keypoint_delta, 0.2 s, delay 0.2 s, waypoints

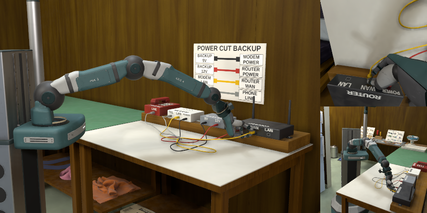R 389 384 1539, 96 24 13, -25 96 6, 0, tips 16 39 124, 17 58 126, 7 45 63. Base. Camera 453, 0 17 99, 100 1 0

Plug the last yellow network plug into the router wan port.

R509498511499501497499501497t502526488i504472487m500500500 B500500500
